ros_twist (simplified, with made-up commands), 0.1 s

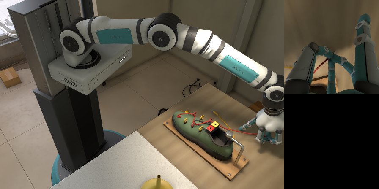R 830 161 41, 21 4 -98, 19 -98 0, 1, tips 0 -8 133, 95 -31 143, 5 4 130, -7 9 134, -97 -31 142. Base. Camera 730 -590 825, -39 61 -69, 84 54 0

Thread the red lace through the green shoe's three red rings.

twist: {linear: {x: -0.073, y: -0.002, z: -0.027}, angular: {x: -0.03, y: 0.34, z: -0.01}}
gripper: {position: 0.000}
thumb: {thumb_x: 0.000, thumb_y: 0.000, thumb_z: 0.000}
index: {index_x: 0.000, index_y: 0.000, index_z: 0.000}
middle: {middle_x: 0.000, middle_y: 0.000, middle_z: 0.000}
ring: {ring_x: 0.000, ring_y: 0.000, ring_z: 0.000}
little: {little_x: 0.000, little_y: 0.000, little_z: 0.000}
cmd_vel: {linear: {x: 0.000, y: 0.000}, angular: {z: 0.00}}
